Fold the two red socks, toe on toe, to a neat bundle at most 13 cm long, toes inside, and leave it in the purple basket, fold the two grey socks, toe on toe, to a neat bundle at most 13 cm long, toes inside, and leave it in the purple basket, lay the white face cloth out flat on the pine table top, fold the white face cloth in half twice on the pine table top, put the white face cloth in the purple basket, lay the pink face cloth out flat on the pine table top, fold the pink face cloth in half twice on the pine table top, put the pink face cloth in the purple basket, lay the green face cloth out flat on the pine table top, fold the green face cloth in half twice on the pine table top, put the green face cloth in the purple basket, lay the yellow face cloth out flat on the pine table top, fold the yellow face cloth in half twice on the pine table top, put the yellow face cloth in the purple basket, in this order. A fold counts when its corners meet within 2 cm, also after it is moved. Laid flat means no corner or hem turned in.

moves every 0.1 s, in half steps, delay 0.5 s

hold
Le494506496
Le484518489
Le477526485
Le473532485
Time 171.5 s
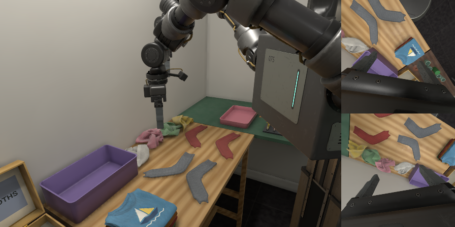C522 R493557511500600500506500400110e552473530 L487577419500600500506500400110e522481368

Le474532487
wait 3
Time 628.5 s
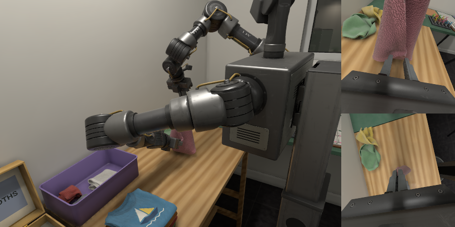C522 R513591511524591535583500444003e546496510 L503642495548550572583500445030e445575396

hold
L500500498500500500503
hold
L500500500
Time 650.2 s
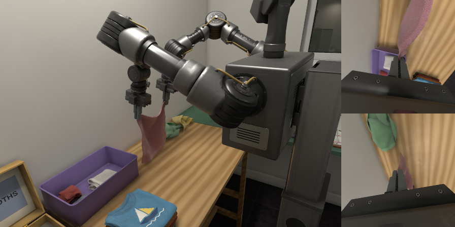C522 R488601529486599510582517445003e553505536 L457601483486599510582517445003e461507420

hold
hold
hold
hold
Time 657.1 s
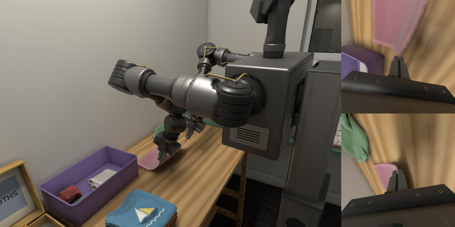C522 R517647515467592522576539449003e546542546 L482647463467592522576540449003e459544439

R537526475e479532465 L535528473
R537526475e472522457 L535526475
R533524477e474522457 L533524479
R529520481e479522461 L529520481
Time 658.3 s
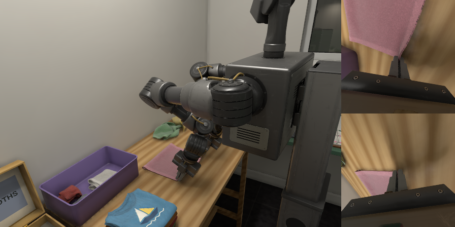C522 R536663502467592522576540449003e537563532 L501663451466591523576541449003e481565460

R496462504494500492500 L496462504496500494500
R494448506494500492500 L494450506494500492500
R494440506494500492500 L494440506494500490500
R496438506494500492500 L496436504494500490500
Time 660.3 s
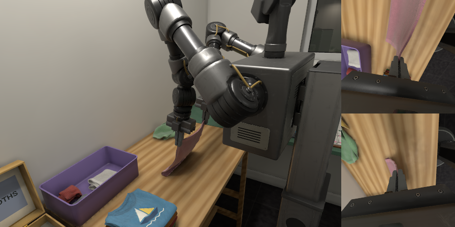C522 R537618503489599508582513445003e556515546 L502618451488599507582514445003e494489441

R502462496494500492500 L504462498494500492500e468494449
R504468498494500492500 L504468498496500494500e473498459
R504476498496500494500 L504476498496500494500e479500467
R502486498 L502486500e489500482
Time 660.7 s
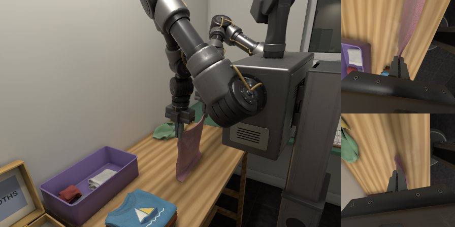C522 R538609502493600504583508445003e562507547 L503609450493600504583508444003e490482429

R500494498498500498500 Le496502494
R500500500 L500500500
hold
hold
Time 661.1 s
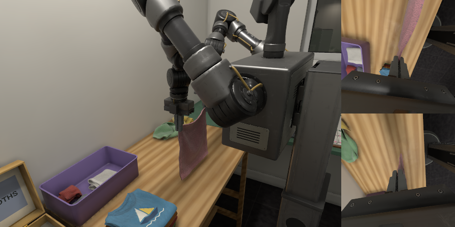C522 R538601501499600501583502444003e567502548 L504601449498600501583502444003e484480419

hold
hold
hold
hold
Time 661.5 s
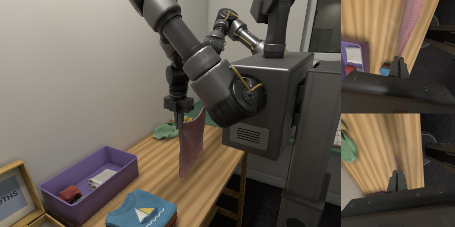C522 R538599501500600500583500444003e568502548 L504600449500600500583500444003e483480416

hold
hold
hold
hold
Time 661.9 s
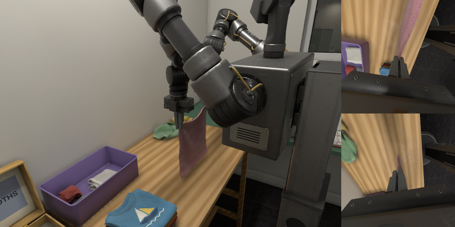C522 R539599501500600500583500444003e568502548 L504600449500600500583500444003e483480416

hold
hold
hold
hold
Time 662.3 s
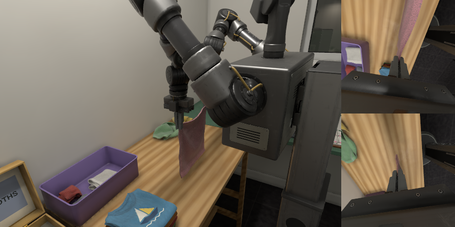C522 R539599501500600500583499444003e568502548 L504600449500600500583500444003e483480416

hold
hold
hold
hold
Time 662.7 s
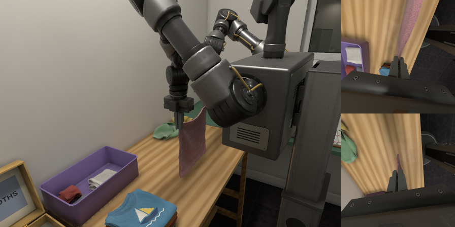C522 R539599501500600500583499444003e568502548 L504600449500600500583500444003e483480416

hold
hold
L500502500
R500512502498500498500 L498512500496500498500e480520509
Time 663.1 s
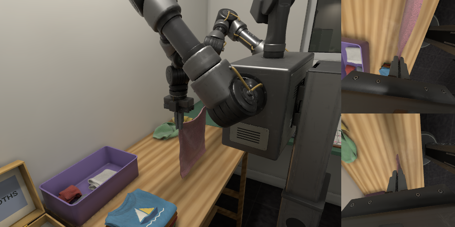C522 R539599501500600500583500444003e568502548 L504600449500600500583500444003e483480416

R500524506496500494500 L496524502492500496500e461540517
R498536510494500492500 L494536504490500494500e449556522
R491544514494500490500 L488544506488500494500e445566526
R483550515494500490500 L482548511488500494500e439578524
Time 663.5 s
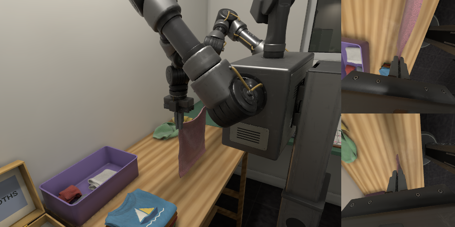C522 R539599501500600500583500444003e568502548 L504600449500600500583500444003e483480416

R475552519494500490500 L473552517488500494500e443582524
R467554521492500490500 L465556521490500494500e447586520
R463556525492500492500 L463558525490500494500e457580522
R461558527494500494500 L461556527492500496500e469572523
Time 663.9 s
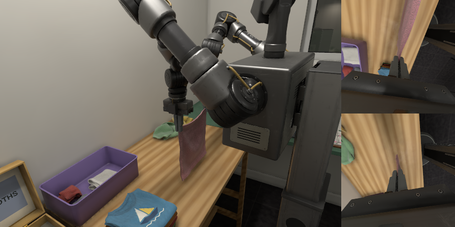C522 R539603502503600498583496444003e567505550 L503604450502600496583496444003e477486419

R461556527498500496500 L461554527492502498500e473570521
R461554527498500496500 L461552527494502500500e479566521
R459552527 L459552527494502500500e483566521
R459550527498500498500 L459552527494500500500e487564522
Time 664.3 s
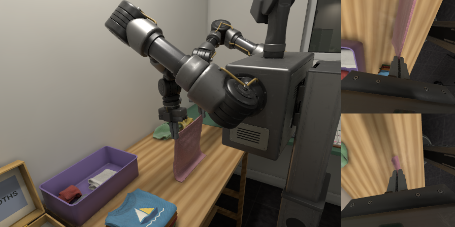C522 R534613506511599493583487445003e562515552 L498614453507599488583488445003e466502424

R461552527 L459552527494500500500e493558524
R461550527498500498500 L461550527494502502500e499556528
R461550527498500498500 L461548527494502502500e499556524
R463546525 L465546523e501556522
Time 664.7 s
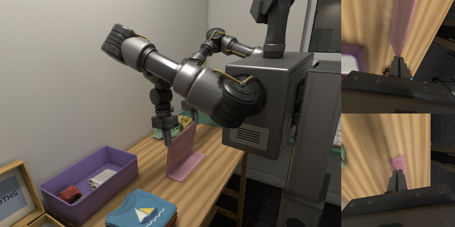C522 R526625511515598490582482445003e557525552 L491625458510598482582482445003e460517428

R465544523 L465544523496500502500
R467542521 L467542523496502504500e509546526
R469542521 L467542521496502504500e507548522
R467540523 L469542521496502504500e509546522
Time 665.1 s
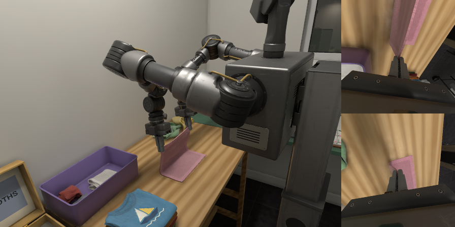C522 R518635516517598489582480446003e552533550 L483635463510597478581480446003e458528433

R467538521 L467540521
R467538521e483550485 L467538521496500504500
R467534521 L467534523e517536527
R467532521 L467530523498502504500e515544523
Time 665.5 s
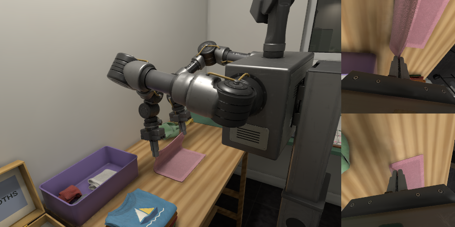C522 R511644521518598488581479446003e547540547 L476644468509596475581479446003e459538438

R467528523502500502500e481538475 L465526523500502504500
R465524523e483538471 L463526523
R465524523502500502500e481544467 L465524523502500502500
R465522525502500502500e479544461 L465522525502500502500
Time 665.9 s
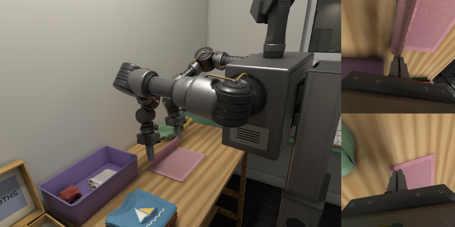C522 R505652525517598488581479446003e544548543 L469652472507596472581479446003e462547443

R467522523502500502500 L467520521502500504500e519534517
R471518519 L471518519e520538513
R478514513502500502500 L478514513502500502500e516528513
R486508507 L488508508
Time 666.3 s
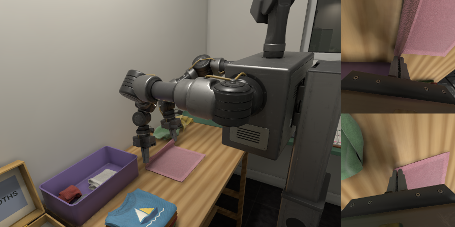C522 R498658530517598488582480446003e540556538 L462658477505596471581480445003e466554447

R494502504502500502500 L496502504
hold
hold
hold
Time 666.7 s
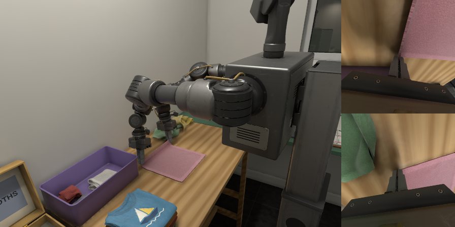C522 R492662534516598489582481446003e536564530 L456662481503596472582482445003e470561451

R500500500500500500510 L498500500500500500510
R500500502500500500521 L498500500500500500521
R498502502 L498500502
R496502502500500500519 L496500504500500502500
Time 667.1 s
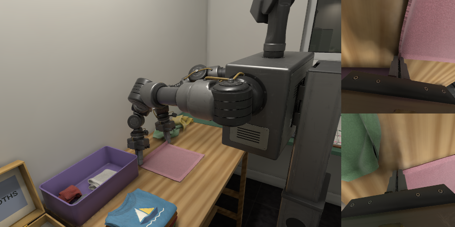C522 R490663535515598490582482445003e535566527 L454663482503596473582482445003e471563452

R490500504502500504500 L492500508504500504500
R484500509506500508500 L486500511506500508500
R480498513508500512500 L479500515508500510500
R476498513508500512500 L479500517508500512500
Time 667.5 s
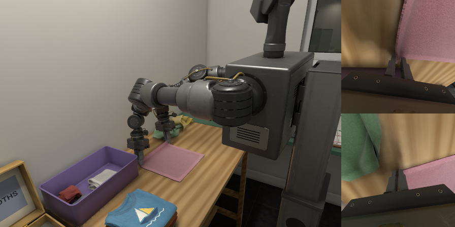C522 R490663536515598490582482445013e535566527 L454663482503596473582482445022e471563452

R476498513508500512500 L479498517508500512503
R480498507508500510505 L485496515508500510505
R486484499506500508500 L494484512510500504500
R490468492504500506508 L506470510514500501503
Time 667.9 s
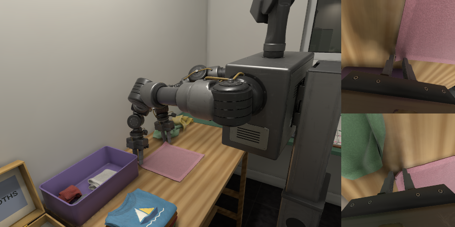C522 R487663537511599492582486445025e535566527 L452663484499597475582487445024e471563452

R495456486504500506500 L512456510516500497500
R495452480 L518452513516500495503e461462461
R499458470500500500500 L526458513512500490500e471476469
R501468464496500494505 L534468511509498486503e481482477
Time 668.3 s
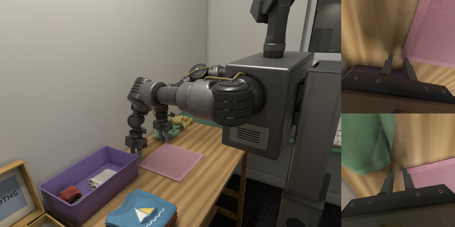C522 R483663539504600498583495445027e536565529 L448663487492598480583496444029e471562451

R503476460494500492500 L536476509507498484500
R503480464494500492500 L532480509507500484500
R503488478496500494500 L522488505504500488500
R500496490 L510494502
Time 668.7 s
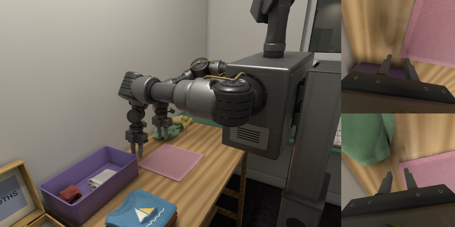C522 R482654536500600500583499444033e537558534 L451654490494599491583499444035e464554445

hold
hold
hold
R500538498 L500540496
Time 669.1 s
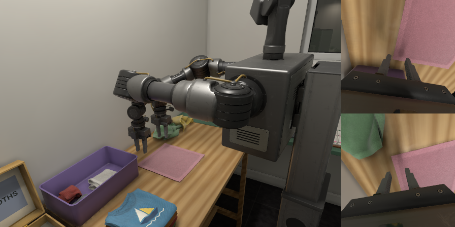C522 R482650529505600496583494445038e536555532 L457650492504600495583494444038e461551441

R500574496 L500576494502500500500
R498578496 L500580494
R498552500 L498552500
R500530500 L500530500
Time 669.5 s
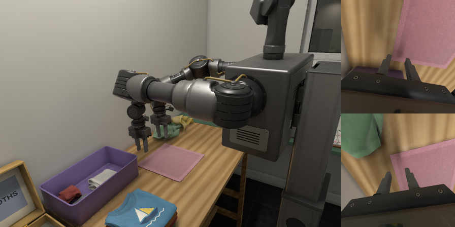C522 R482650528506600496583493445038e535555530 L458650492506600496583493445038e460551440

R502522498 L504522498
R502518498 L502518500
R500516500 L500516500
hold
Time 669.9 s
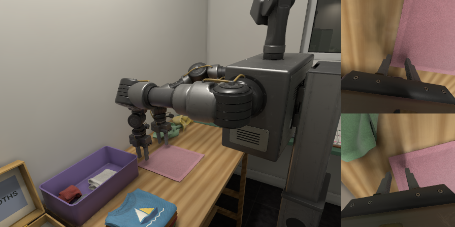C522 R482661528506600496583492445038e534563527 L458661491506600496583493445038e461559441

hold
R500504500 L500504500
hold
hold
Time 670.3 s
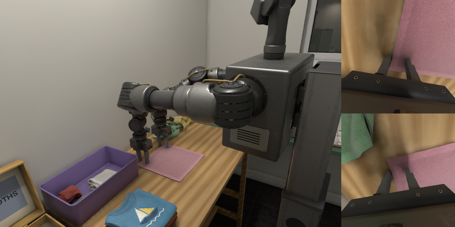C522 R482666527506600496583493445038e533567524 L458666491506600496583493445038e462563442

R500504498500502500496 L500504500500500500496
R502504498 L502504498
R504504496500500500496 L504504496500500500496
R506504496500500500496 L506504496500500500496
R508502494 L508502494
R508502494500500500496 L508504494500500500496
R508502494 L506504494
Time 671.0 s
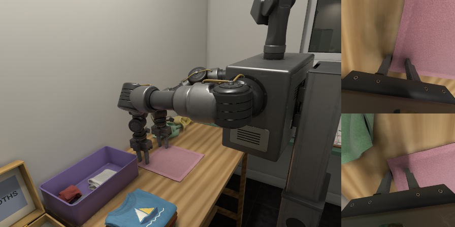C522 R482666527506600496583493444037e533568524 L458666491506600496583493445037e462563442

R508504496500500500496 L506504496500500500496
R508504496 L508502494
R506504496500500500496 L508504494500500500496
R506502496
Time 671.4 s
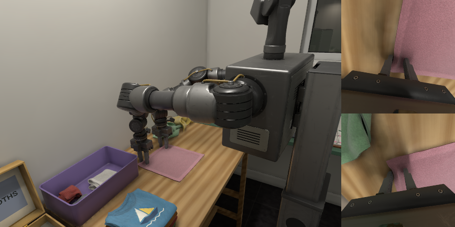C522 R483666527506600496583493444029e534568526 L459666490506600496583493444030e462563441

R504504496500500500496 L504504496500500500496
hold
R502504500500500500497 L500504498498500500497
hold
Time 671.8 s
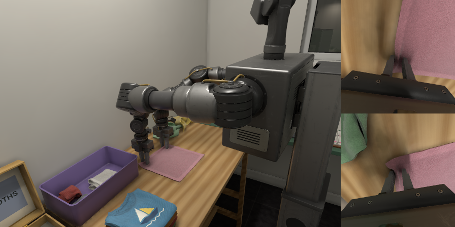C522 R484666526506600496583493444021e535567528 L460666489506600497583493445021e461563440

R500504500500500500497 L498504500500500500497
hold
L500504500500500500497
hold
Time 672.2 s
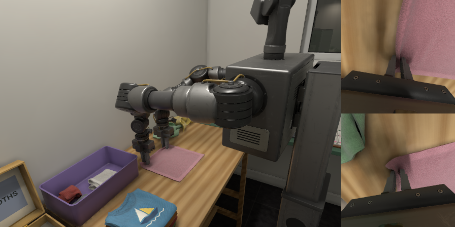C522 R485666525505600496583493444013e536567529 L461666489506600497583494444013e460563440

R500504500500500500497
R500504500500500500506
R500506500500500500506
L500504500500500500506
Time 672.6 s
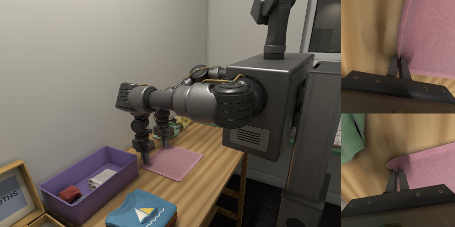C522 R485666525505600496583493444009e536566529 L461666489506600496583493444008e461563440

hold
R500504500
hold
hold
hold
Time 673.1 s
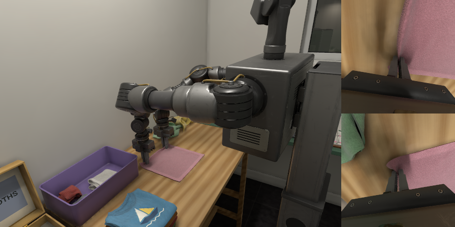C522 R485666525506600496582493444007e536566529 L461666489506600496583493444006e461563440

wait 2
Re506516502
R502502500 L502502498
R506496498500500502500 L504494496502500502500
R510486494502500504500 L508486492502500504500
R512476492504500504500 L512476490504500504500
R514470491504500504506 L516470491504500504500
R516466489504498504500 L516466489502500504500
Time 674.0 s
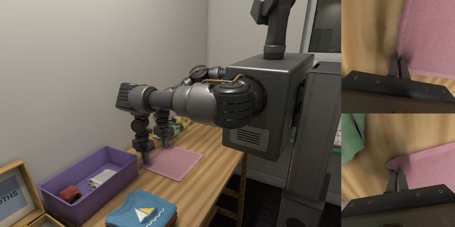C522 R485666525506600496583493444006e536567529 L461666489506600496583493444006e461563440

R522462487504500506500 L521464485504500506500
R529456481506500508500 L529458481506500510500
R535450477508500512500 L535450477508500512500
R541448473508500512500 L541448473508500512500
